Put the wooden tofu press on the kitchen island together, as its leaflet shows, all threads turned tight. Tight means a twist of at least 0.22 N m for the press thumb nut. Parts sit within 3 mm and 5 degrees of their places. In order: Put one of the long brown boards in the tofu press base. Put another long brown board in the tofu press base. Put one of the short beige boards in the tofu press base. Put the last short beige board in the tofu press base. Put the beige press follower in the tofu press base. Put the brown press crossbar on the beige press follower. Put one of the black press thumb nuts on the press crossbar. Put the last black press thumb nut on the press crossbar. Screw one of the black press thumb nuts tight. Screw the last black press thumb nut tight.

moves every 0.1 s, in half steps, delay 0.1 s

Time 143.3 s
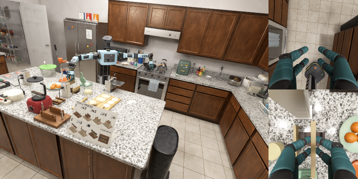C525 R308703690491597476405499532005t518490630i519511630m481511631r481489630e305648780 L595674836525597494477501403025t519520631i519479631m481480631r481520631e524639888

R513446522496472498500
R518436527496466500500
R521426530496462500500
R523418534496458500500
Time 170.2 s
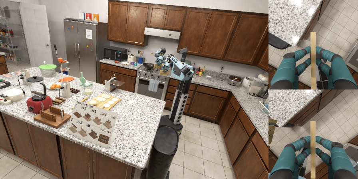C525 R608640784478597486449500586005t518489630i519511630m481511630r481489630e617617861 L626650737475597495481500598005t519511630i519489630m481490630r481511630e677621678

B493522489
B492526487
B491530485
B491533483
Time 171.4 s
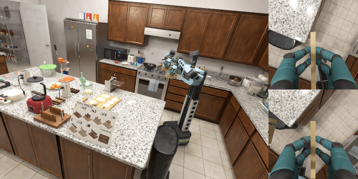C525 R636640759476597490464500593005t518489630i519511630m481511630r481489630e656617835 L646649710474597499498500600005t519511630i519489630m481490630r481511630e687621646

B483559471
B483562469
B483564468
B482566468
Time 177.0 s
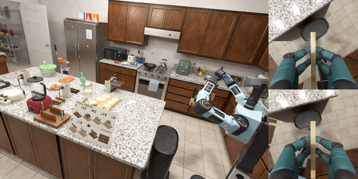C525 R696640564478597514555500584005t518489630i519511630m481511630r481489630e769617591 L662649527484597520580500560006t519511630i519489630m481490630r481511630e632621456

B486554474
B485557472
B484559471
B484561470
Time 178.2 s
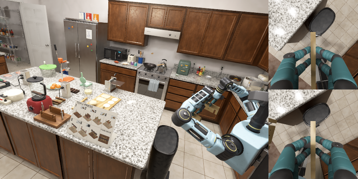C525 R675640505483597520576500565005t518489630i519511630m481511630r481489630e753617512 L632649479491597524594500535006t519511630i519489630m481490630r481511630e585621420

B482572465
B481572465
B481572465
B482572464
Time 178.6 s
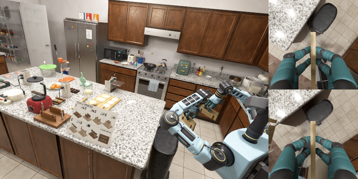C525 R661640482485597521583500556005t518489630i519511630m481511630r481489630e738617477 L615649462494597525597500524006t519511630i519489630m481490630r481511630e559621407

B482572465
B482571465
B482570466
B482569466
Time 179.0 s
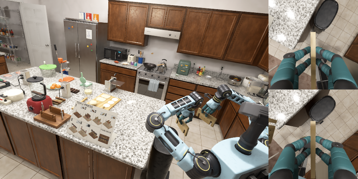C525 R648640466487597523588500548005t518489630i519511630m481511630r481489630e727617456 L601649450496597525599500515006t519511630i519489630m481490630r481511630e543621402

B483568467
B483567467
B483565468
B483563469
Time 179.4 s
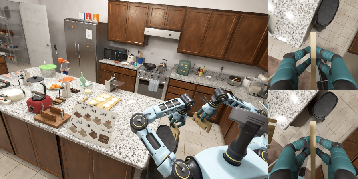C525 R631640447490597524593500538005t518489630i519511630m481511630r481489630e706617426 L582649437499597526600500504006t519511630i519489630m481490630r481511630e517621395

B484561470
B485560471
B485557472
B486555473
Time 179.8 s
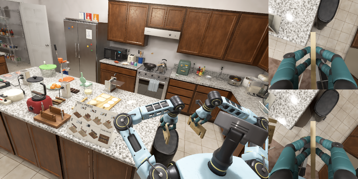C525 R618640436492597525595500530005t518489630i519511630m481511630r481489630e693617411 L569649429501597526600500496006t519511630i519489630m481490630r481511630e502621393

B486552475
B487549476
B488546477
B488544478
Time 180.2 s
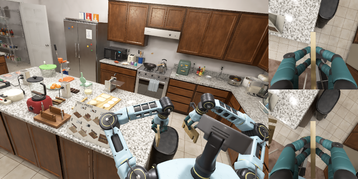C525 R604640426494597525597500523005t518489630i519511630m481511630r481489630e677617395 L555649423503597526599500488006t519511630i519489630m481490630r481511630e485621392

B489541480
B490537482
B491534484
B491530485
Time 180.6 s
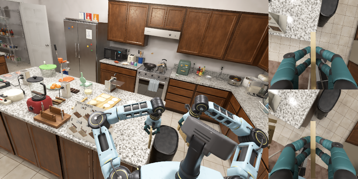C525 R593640419496597526598500517005t518489630i519511630m481511630r481489630e664617383 L543649418505597525598500483006t519511630i519489630m481490630r481511630e472621392

B493527486
B494523488
B494520490
B495516493
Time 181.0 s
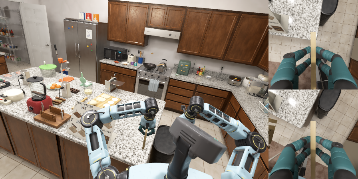C525 R586640414497597526599500513005t518489630i519511630m481511630r481489630e655617376 L536649416506597525598500479006t519511630i519489630m481490630r481511630e463621392

B497513494
B498509496
B498505497
hold
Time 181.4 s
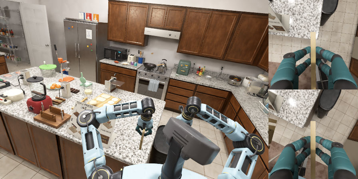C525 R583640413497597526599500512005t518489630i519511630m481511630r481489630e650617372 L533649415506597525597500477006t519511630i519489630m481490630r481511630e459621392

hold
hold
hold
Rt500518491i500472483m500470480r500529481
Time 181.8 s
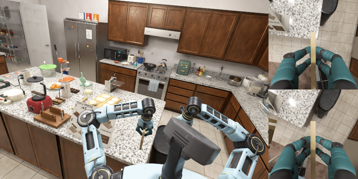C525 R583640412497597526599500512005t518489630i519511630m481511630r481489630e650617372 L534649415506597525597500477006t519511630i519489630m481490630r481511630e458621392

hold
hold
hold
hold
B500501500
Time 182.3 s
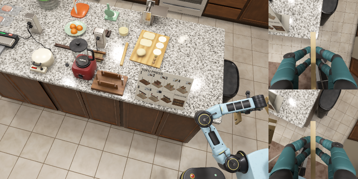C560 R730788394494597525598500521005t518489630i519511630m481511630r481489630e800765361 L681798392503597526599500487006t519511630i519489630m481490630r481511630e608769362

B501505499
B502509499
B503513498
B504517498
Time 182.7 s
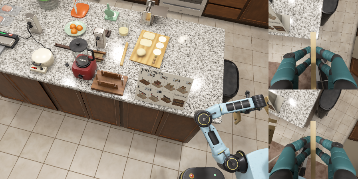C560 R729788395494597525598500521005t518489630i519511630m481511630r481489630e799765361 L679797393503597526599500486006t519511630i519489630m481490630r481511630e607769363

B504521497
B505524496
B506528496
B507532496
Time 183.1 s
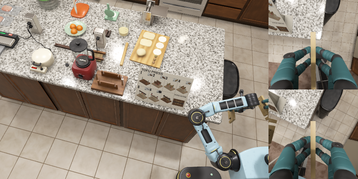C560 R720788396495597525598500520005t518489630i519511630m481511630r481489630e791765362 L670798395504597526599500485006t519511630i519489630m481490630r481511630e598769365

B508535495
B509539494
B509542494
B509545493
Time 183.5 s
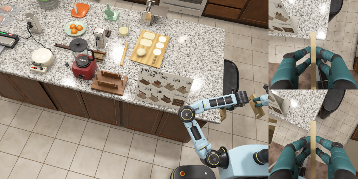C560 R706788399495597525598500519005t518489630i519511630m481511630r481489630e776765363 L656798398504597525599500484006t519511630i519489630m481490630r481511630e584769369

B510548493
B511552493
B512554492
B513556492
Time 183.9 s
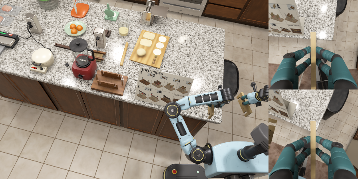C560 R686788402495597526599500517005t518489630i519511630m481511630r481489630e757765365 L636797402504597525598500482006t519511630i519489630m481490630r481511630e565769375

B513559492
B513561491
B514563491
B515565491
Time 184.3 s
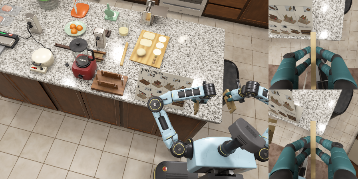C560 R660788408496597526599500514005t518489630i519511630m481511630r481489630e727765369 L610798410505597525598500479006t519511630i519489630m481490630r481511630e536769386

B515567490
B515568490
B515569490
B515570490
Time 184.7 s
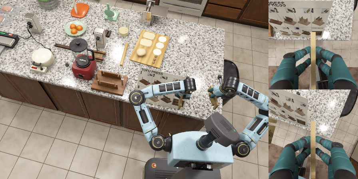C560 R637788414497597526599500511005t518489630i519511630m481511630r481489630e707765373 L587798417506597525597500476006t519511630i519489630m481490630r481511630e516769393

B515570490
B516571490
B516572490
B516572490
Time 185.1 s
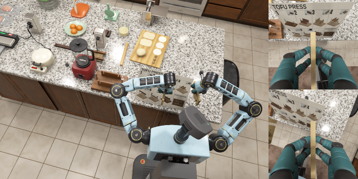C560 R610788421498597526600500508005t518489630i519511630m481511630r481489630e678765378 L560797426507597525596500473006t519511630i519489630m481490630r481511630e488769405

B516571490
B516571489
B516570489
B515569490
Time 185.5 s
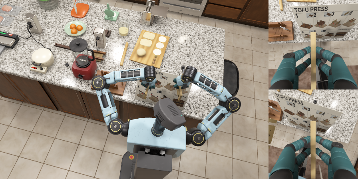C560 R579788431499597526600500504005t518489630i519511630m481511630r481489630e643765386 L530798438508597525595500470006t519511630i519489630m481490630r481511630e454769420

B515568491
B515567491
B514566490
B514564490
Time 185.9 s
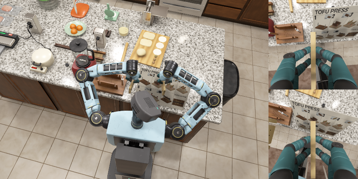C560 R557788439499597526600500502005t518489630i519511630m481511630r481489630e623765392 L508798447508597524595500468006t519511630i519489630m481490630r481511630e434769430

B514562491
B513560492
B512558492
B512555492
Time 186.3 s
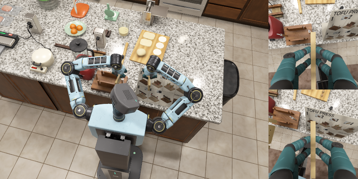C560 R534788448500597526600500499005t518489630i519511630m481511630r481489630e598765399 L485798457509597524594500465006t519511630i519489630m481490630r481511630e411769442

B512553492
B511550493
B510547493
B510544494
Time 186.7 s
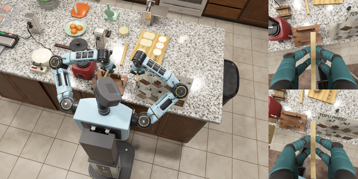C560 R515788456501597526600500497005t518489630i519511630m481511630r481489630e577765405 L466798466510597524593500463006t519511630i519489630m481490630r481511630e391769453

B509541494
B508537495
B507533495
B506530496
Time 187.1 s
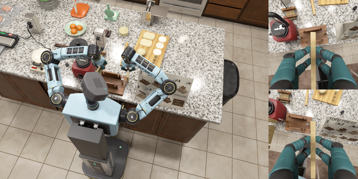C560 R500788462501597526600500495005t518489630i519511630m481511630r481489630e561765411 L452798473510597524592500461006t519511630i519489630m481490630r481511630e376769462

B506527496
B505523497
B504518497
B503514498
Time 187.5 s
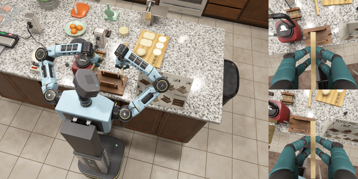C560 R491788466502597526600500494005t518489630i519511630m481511630r481489630e551765414 L442798478510597524592500460006t519511630i519489630m481490630r481511630e366769468

B502511498
B501507499
hold
hold
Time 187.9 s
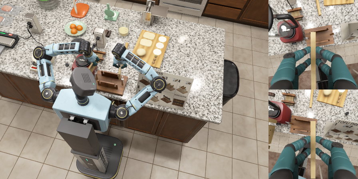C560 R488788468502597526600500494005t518489630i519511630m481511630r481489630e547765416 L439798479510597524592500460006t519511630i519489630m481490630r481511630e362769470

Lt500483493i501530482m501532478r501469479
hold
hold
Lt500484493i501529483m501531479r501470480
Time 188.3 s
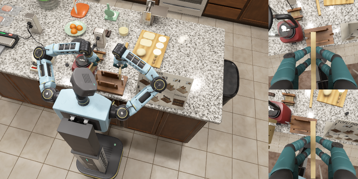C560 R488788467501597526600500494005t518489630i519511630m481511630r481489630e546765416 L440798479510597524592500460006t519511631i519489630m481490630r481511630e362769470

Li501528484m501530480r501470481
Lt500485493i501527484r501471481
Lm501529481r501472482
Lt500486494i501526485
Li501526485m501528482r501472483
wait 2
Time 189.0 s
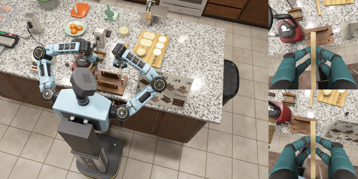C560 R488788468501597526600500494005t518489630i519511630m481511630r481489630e546765416 L440798479510597524592500460006t519511631i519489630m481490630r481511630e362769470

R499502497 L499502497
R499510497e499512502 L499510497e500512500
R499524497e499526502 L499524497e500526500
R499540497e499542502 L498540496e500542500
R499554497e501552503 L498554499e499554502
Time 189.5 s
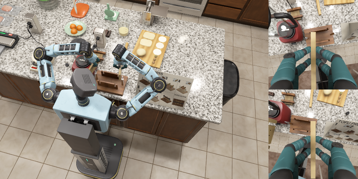C560 R488790467501597526600500494005t518489630i519511630m481511630r481489630e547767416 L440800479510597524592500460006t519511631i519489630m481490630r481511630e362771470

R497562498e502558501 L498562499e499558502
R497562498e502558501 L498562499e499560502
R499558497e500558500 L498558496e499558502
R499554497e500556500 L498554496e502556501
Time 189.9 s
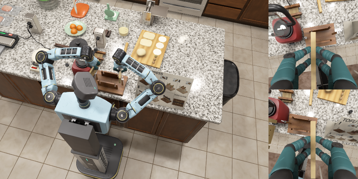C560 R488801468501597526600500494005t518489630i519511630m481511630r481489630e547776416 L440810479510597524592500460006t519511631i519489630m481490630r481511630e362780470

R499552497e499556502 L499552497e502556501
R499550497e499554502 L499552497e502556501
R499550497e499554502 L499550497e502554501
R499550497e499554502 L499552497i501525486r501473484e500554500
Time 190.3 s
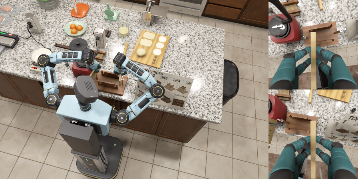C560 R488810468501597526600500494005t518489630i519511630m481511630r481489630e547785416 L440819479510597524592500460006t519511631i519489630m481490630r481511630e362789470

R498552496e499554502 L499552497e500554500
R498552496e499554502 L499552497e500554500
R498550496e499552502 L498548499e500554500
R499540497e496548502 L498540499e503550499
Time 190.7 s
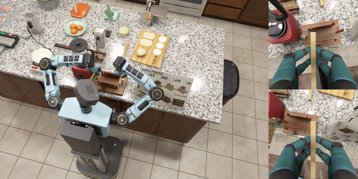C560 R488818467501597526600500494005t518489630i519511630m481511630r481489630e547794416 L440828479510597524592500460006t519511631i519489630m481490630r481511630e362798470

R498526499e496536502 L498526499e503536499
L498512496
hold
hold
